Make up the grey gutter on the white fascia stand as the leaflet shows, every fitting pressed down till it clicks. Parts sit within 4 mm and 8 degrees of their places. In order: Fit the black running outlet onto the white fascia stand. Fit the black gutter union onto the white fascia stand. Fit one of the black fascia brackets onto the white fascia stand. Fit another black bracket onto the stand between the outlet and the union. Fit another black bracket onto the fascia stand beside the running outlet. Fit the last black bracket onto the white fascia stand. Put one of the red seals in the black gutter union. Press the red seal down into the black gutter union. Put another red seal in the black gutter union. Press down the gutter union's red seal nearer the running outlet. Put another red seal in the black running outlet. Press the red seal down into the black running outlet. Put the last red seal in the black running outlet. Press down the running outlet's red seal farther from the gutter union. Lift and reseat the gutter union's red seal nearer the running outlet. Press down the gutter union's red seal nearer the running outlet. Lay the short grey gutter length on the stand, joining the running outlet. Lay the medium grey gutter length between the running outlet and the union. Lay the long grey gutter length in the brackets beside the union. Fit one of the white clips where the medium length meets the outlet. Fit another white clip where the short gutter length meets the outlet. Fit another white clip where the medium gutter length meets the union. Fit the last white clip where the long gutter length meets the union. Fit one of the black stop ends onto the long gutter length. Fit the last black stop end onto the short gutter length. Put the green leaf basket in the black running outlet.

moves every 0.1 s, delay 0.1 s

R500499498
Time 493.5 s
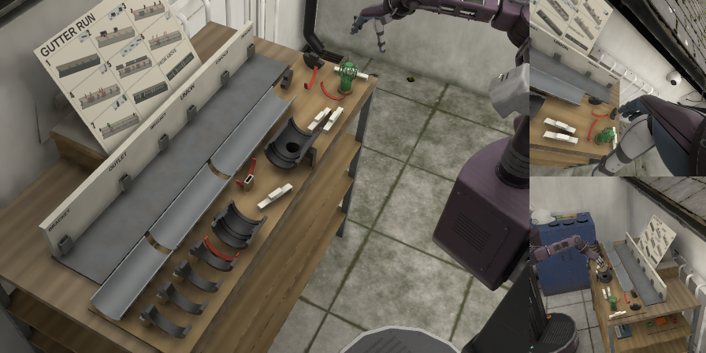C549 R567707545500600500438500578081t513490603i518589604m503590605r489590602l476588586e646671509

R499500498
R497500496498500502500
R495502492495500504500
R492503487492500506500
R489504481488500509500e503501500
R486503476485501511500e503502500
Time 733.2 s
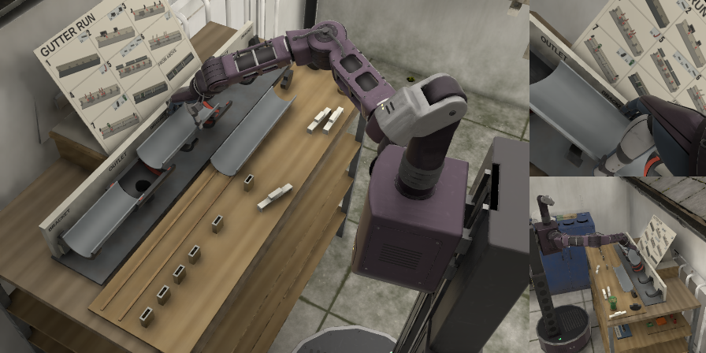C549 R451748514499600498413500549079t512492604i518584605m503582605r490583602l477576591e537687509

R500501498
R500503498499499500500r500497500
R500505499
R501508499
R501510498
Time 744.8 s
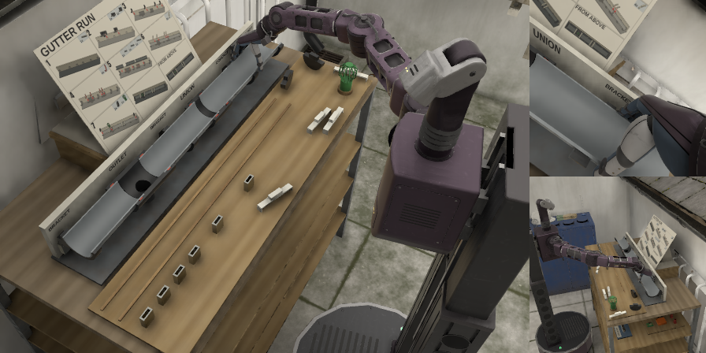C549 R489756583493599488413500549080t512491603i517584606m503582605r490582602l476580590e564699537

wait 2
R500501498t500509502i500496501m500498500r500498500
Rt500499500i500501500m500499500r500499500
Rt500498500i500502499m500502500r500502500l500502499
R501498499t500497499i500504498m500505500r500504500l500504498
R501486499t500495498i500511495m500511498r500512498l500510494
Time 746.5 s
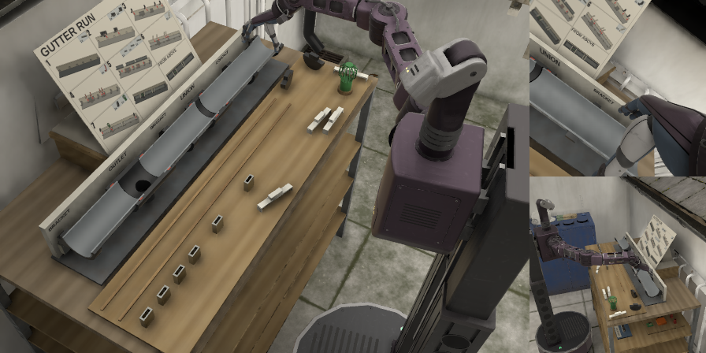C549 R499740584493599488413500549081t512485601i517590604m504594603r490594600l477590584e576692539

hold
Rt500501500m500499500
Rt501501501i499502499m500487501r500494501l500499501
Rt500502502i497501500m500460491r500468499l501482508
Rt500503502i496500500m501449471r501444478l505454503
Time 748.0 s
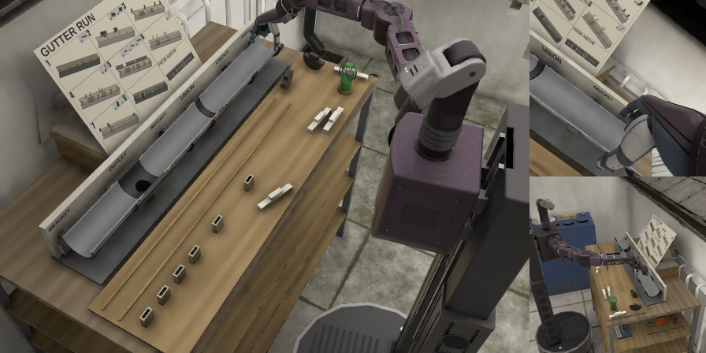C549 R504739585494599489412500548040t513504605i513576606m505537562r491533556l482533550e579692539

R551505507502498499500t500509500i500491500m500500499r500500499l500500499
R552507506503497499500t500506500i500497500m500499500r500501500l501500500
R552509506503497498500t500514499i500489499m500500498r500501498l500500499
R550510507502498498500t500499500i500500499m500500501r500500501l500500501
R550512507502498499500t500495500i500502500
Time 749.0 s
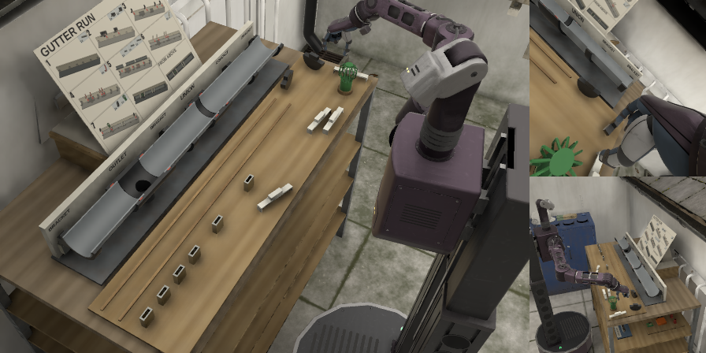C549 R560753594498600498408499540033t513508604i513571606m505537562r491534556l482533551e618702531

R533526504
R520524503501499499500
R509517501
hold
hold
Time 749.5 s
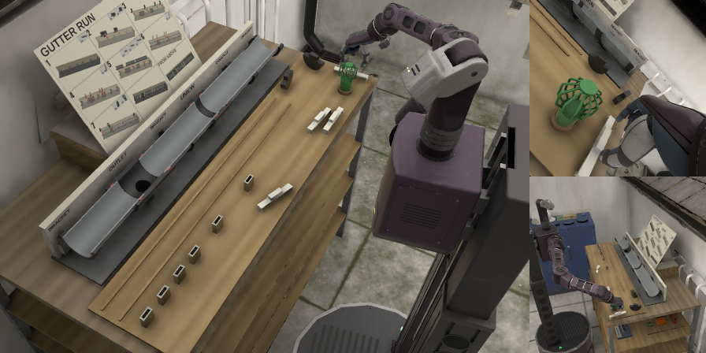C549 R571763596499600500407500538033t513508604i513571606m505537562r491534556l482533551e619705530

R499499498
hold
R499503499
R498509499
R498513498501501499500
R499512498
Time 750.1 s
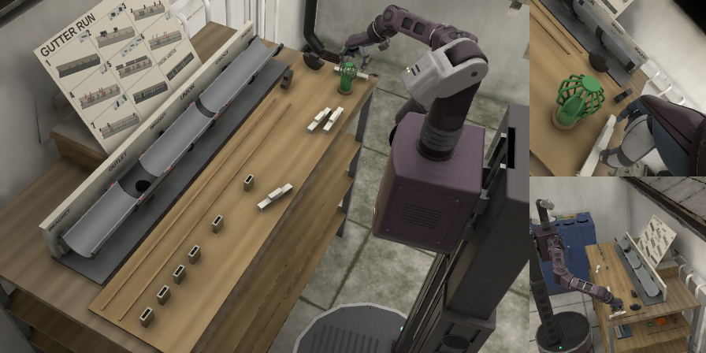C549 R570765596500600500408500538033t513508604i513571606m505537562r491534556l482533551e619705530

R500509498500500500500
hold
hold
hold
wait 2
R499500499
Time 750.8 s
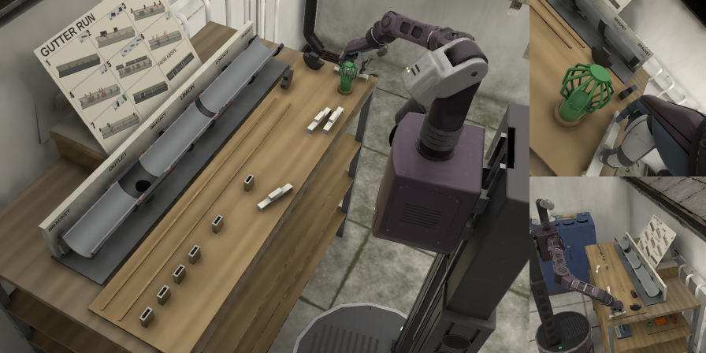C549 R570769596500600500408500539033t513508604i513571606m505537562r491534556l482533551e618706530

R498500499
hold
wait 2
Rt500506500i500490500
R499500498
Ri500495500
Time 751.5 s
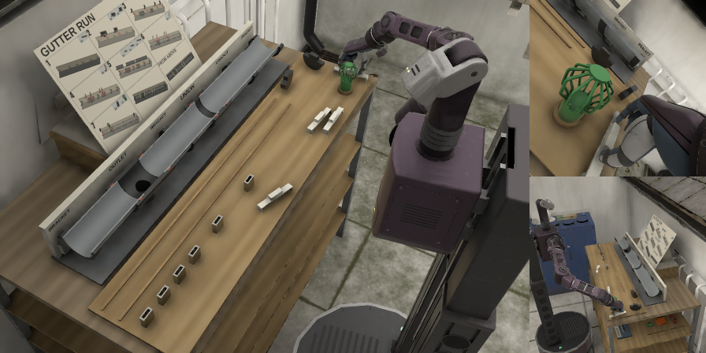C549 R570769596500600500408500539031t513509604i513569606m505537562r491534556l482533551e618706531

Rt500504500i500497499
Rt500505500i500493499r500500499l501500499
Rt500512498i501486497m500500497r500500497l501500498
Rt501518496i502481495
R500497499m500500497l501500498
R500485499t502519496i503481495m500500497r500500498l501500498
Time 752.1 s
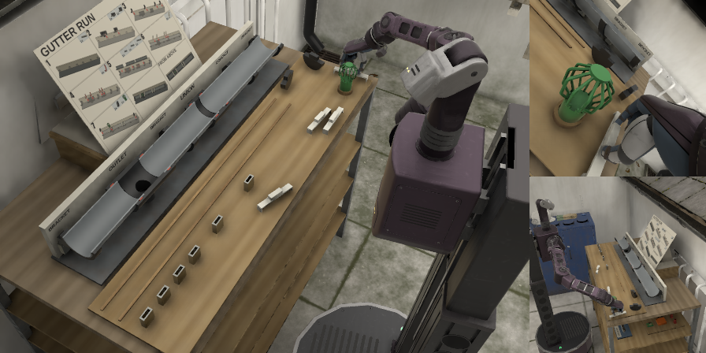C549 R570769596500600500408500539022t513514604i512561605m505537560r492534553l482533549e618706531

R499472498r500500498
R495460495m500500497r500500498l500500498
R491454491
R482455484m500500497r500500498l500500498
R473461477500501500500e506496497
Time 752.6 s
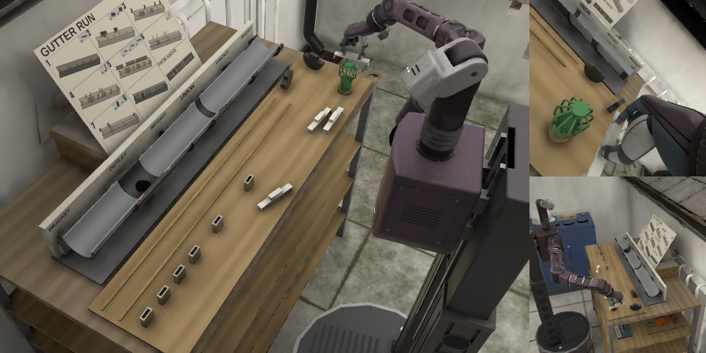C549 R568752593500600500408500539022t513514604i513561605m505537556r492534551l482533546e622702529

R466468472
R462475469500501500500m500501498r500501498l500501499
R460482467
R459486465499501500500
R459489465
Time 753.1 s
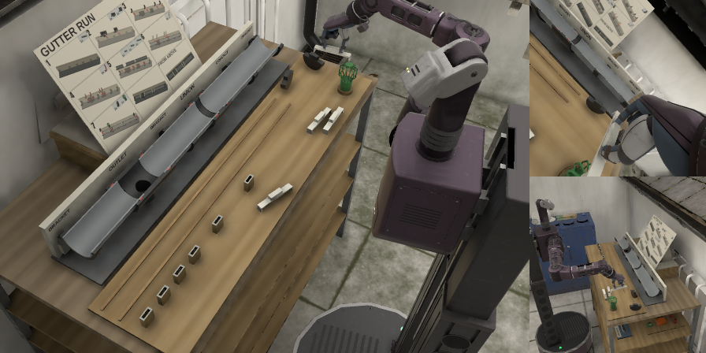C549 R547737576500600501409500541023t513514604i513561605m505538553r492534548l482534544e622699529

R458491465500501500500r500501499l500501499
R457494464
R457495464499501501500
R458496464499501501500
R459498465500501500500
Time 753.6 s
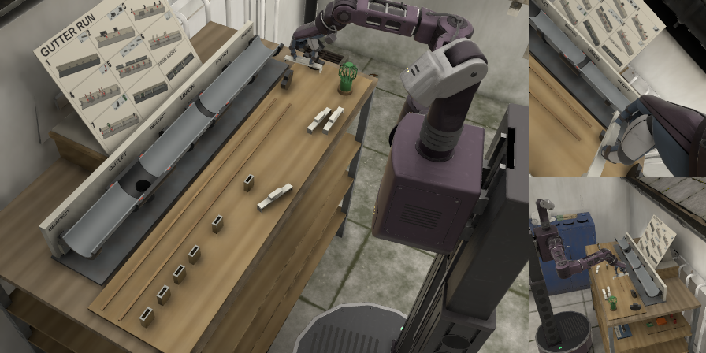C549 R526733559500600500409500542023t513514604i513561605m505538553r492535547l482535543e614697533

R458499465500501500500
R457500464
R458500464500501501500
R458501465500502501500
R459502465
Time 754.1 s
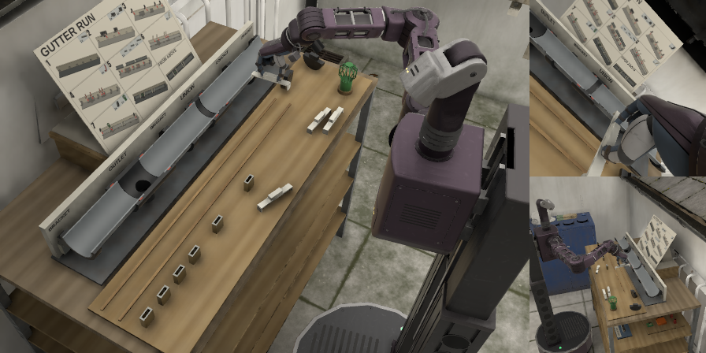C549 R504733541500600501410500544023t513514604i513561605m505538553r492535547l482535543e594695539

R458503464500501500500
R458503464500501500500
R458503464500501500500
R459504464500501500500
R459505464
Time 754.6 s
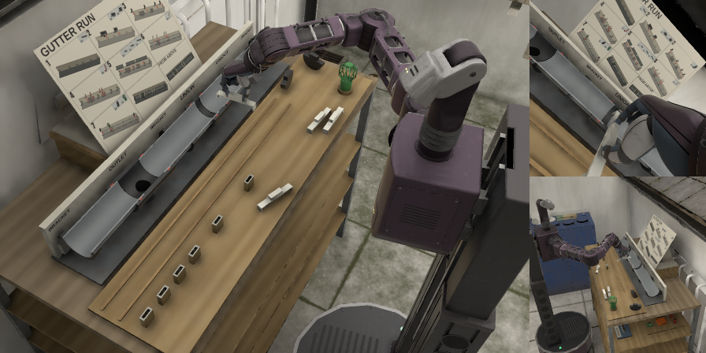C549 R481735522500600500411500546023t513514604i513561605m505538553r492535547l482535543e568695538

R460505465500501501500
R459506465500501501500
R459507465
R460507465500501501500
R460507465
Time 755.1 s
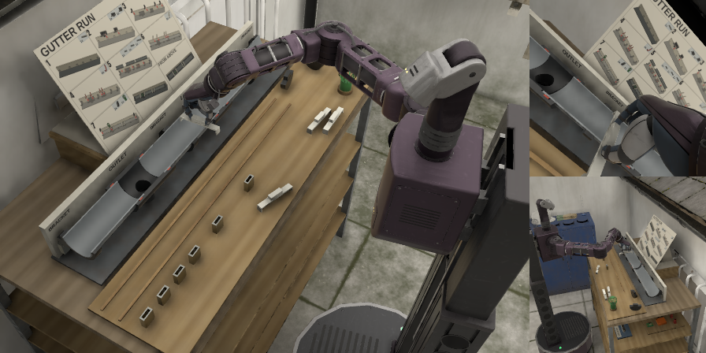C549 R456740502500600500412500548023t513514604i513561605m505538553r492535547l482535543e537698524

R460508465501501501500
R461509466501501500500
R464510468500501500500
R471510474500501501500
R480508482e482480475
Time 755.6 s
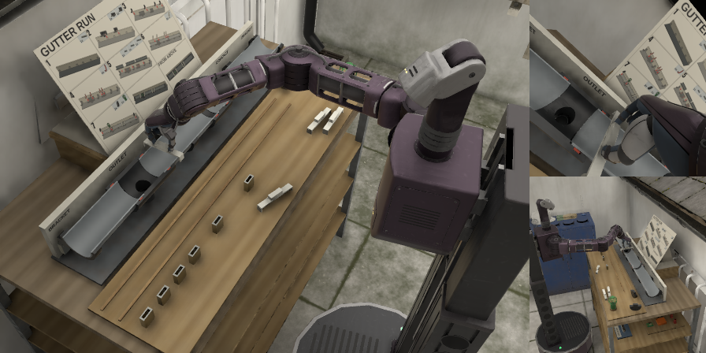C549 R438744486501600500413501549023t513514604i513561605m505538553r492535547l482535543e521701507

R490505491t503519496i501482495r499501499e491477487
R498499499
hold
hold
hold
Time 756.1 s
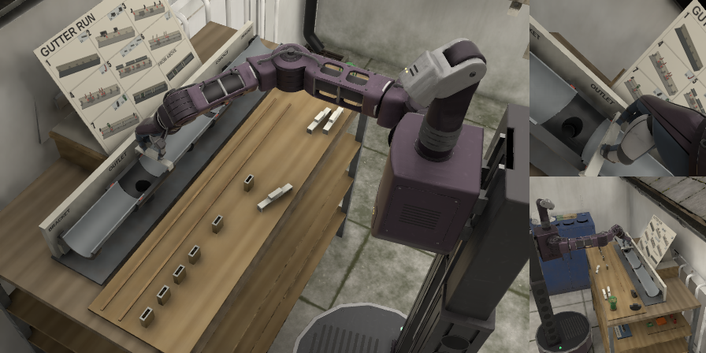C549 R434746483500600500413500550023t515514604i512561605m505538553r491536547l482535543e516696500

hold
Rt500519496i503482496
R502499500
hold
R501499499
hold
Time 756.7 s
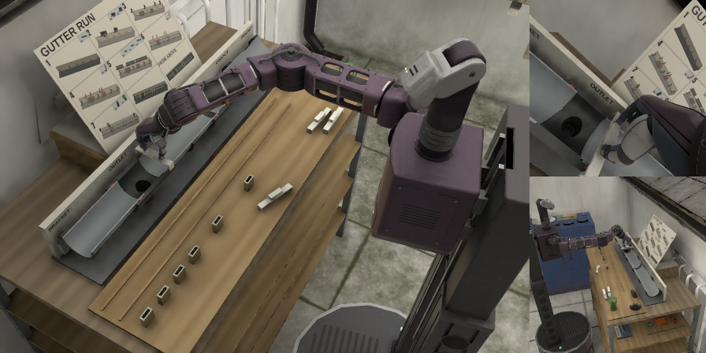C549 R434746484500600500413500550023t514514604i512561605m505538553r491536547l482535543e517696501

hold
R501501499501499500500
R501504500502497500500t500518496
R501505500
R500506499
R501508499
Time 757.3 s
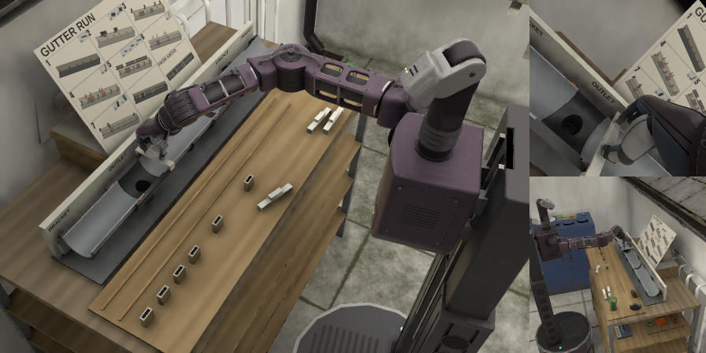C549 R434748484500600502412499547023t513514604i512561605m505538553r491536547l482535543e517697501

R501509498
R501510499499500500500
R501511499
R501513499499500499500
R500517499
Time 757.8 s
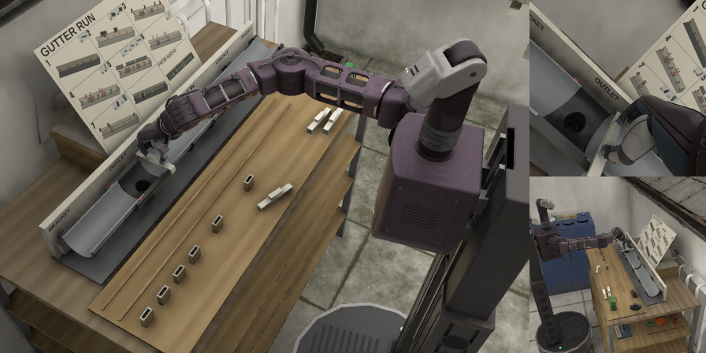C549 R434751484499600501412499547022t513515604i512561605m505538553r491536547l482535543e517699501

R500518499500500497500
hold
R500518500499500496500
hold
hold
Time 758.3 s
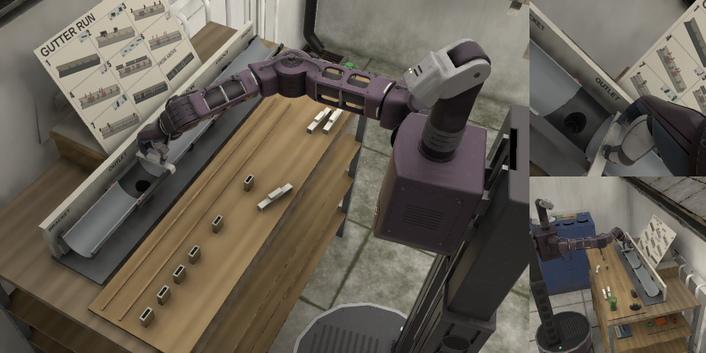C549 R434751484500600500412500547023t512514604i512561605m505538553r491536547l482535543e516699500

R501517499500500498500
R501511499
R501506499500500498500
R501501499
R501498499500500499500
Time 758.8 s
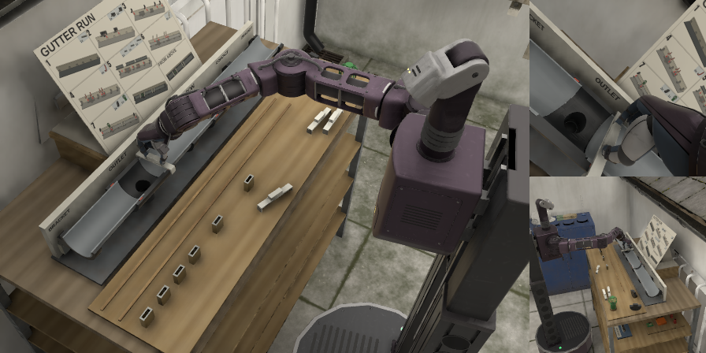C549 R434751484500600500412499547022t512514604i512561605m505538553r491536547l482535543e517699501

hold
hold
R501498498
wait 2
R501499499t500509499i501490498
Rt500501500i500499500
Rt500498500i500502500
R501497498t500496500i500504500
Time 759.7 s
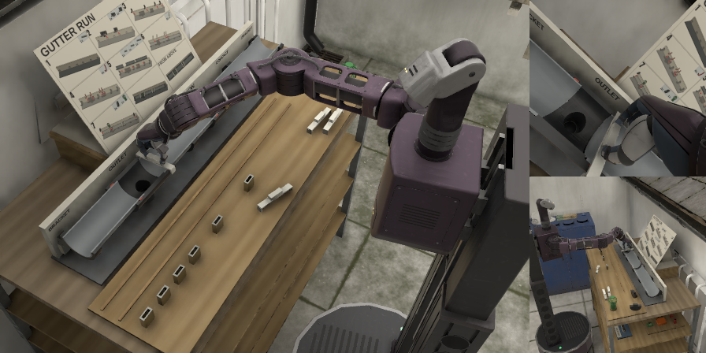C549 R434751484500600500412500547024t513513604i512562606m505538553r491536547l482535543e517699501

R501486499t500493500i500509500m500499502r500500501l500500501e500489501
R503474498500498500500m500499506r501497503l500499503
R513468497500494500500t500498500i500505500m500499507r500499504
R524470495500489500500m500499506r500499503l501499504
R534479494500485500500m500500504r500500505l500500503
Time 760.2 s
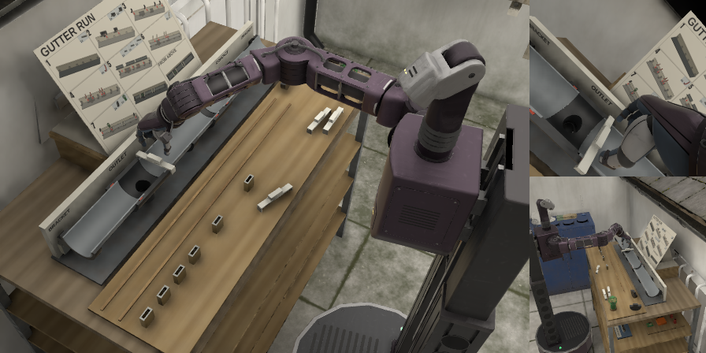C549 R437741483500600500409500542034t513507604i512571606m505536559r491534550l481534546e518693504

R539489493500483500500i501499500
R540497492500482500500m500501502r500500504
R540501492500481499500r500500502l501500501e528498527
R540504492500481499500e526499523
R541507492500481499500e526502521
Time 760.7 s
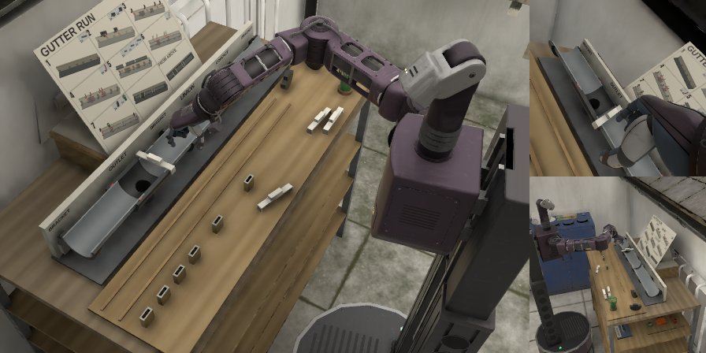C549 R459737480500600501400499508033t513508604i513570606m505537562r492534555l482534549e535690522

R541509491500481499500
R540510492499481499500l500499501
R541512492499481499500
R541513492500482500500
R540515492500482500500
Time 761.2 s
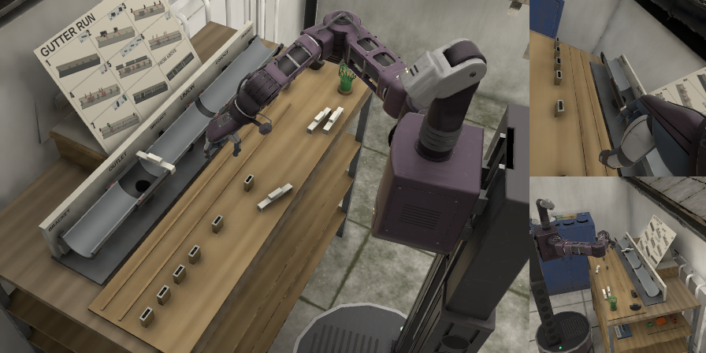C549 R479742476500600500403500477033t513508604i513570606m505537562r492534556l482533550e547693530

R539517492500481499500
R539519492500481499500
R540522492500482499500e525506509
R538526492500483499500
R535529493500484499500
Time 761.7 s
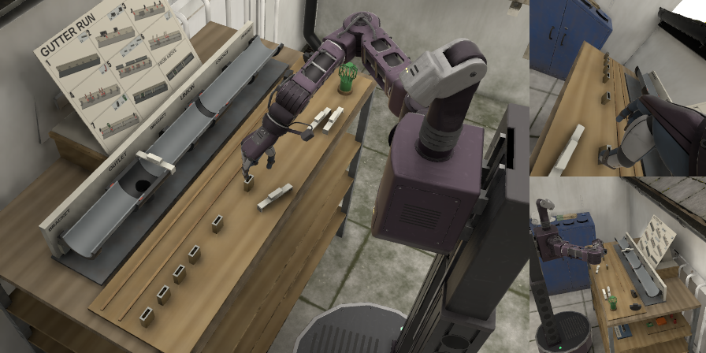C549 R500752473500600501416500446033t513508604i513570606m505537562r492534556l482533550e560697536

R525527495499488500500
R513521497499494500500
R506513498500497499500
R501504498
hold
